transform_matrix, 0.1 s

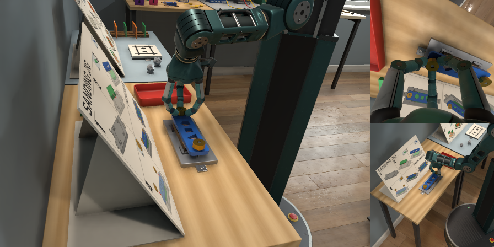R 253 -305 54, 1 0 -100, 94 35 1, 22, tips 0 -19 151, 17 10 151, -16 9 150. Base. Camera 949 -176 432, -85 -14 -51, -21 97 9
matrix: -0.351 0.937 0.005 0.253 0.937 0.351 0.002 -0.305 0.000 0.005 -1.000 0.054; gripper: 0.022; thumb: 0.000 -0.019 0.151; index: 0.017 0.010 0.151; middle: -0.016 0.009 0.150
base: 0.000 0.000 0.000

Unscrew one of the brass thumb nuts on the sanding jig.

matrix: -0.751 0.660 0.004 0.254 0.660 0.751 0.004 -0.306 0.000 0.006 -1.000 0.055; gripper: 0.007; thumb: 0.000 0.003 0.138; index: -0.012 -0.007 0.131; middle: 0.012 -0.007 0.131
